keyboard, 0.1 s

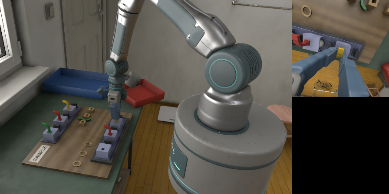R -92 688 1028, 1 100 0, 18 0 98, 10. Base. Camera 777, 3 49 87, 100 -7 0

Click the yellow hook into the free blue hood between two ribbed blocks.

> f6 x10
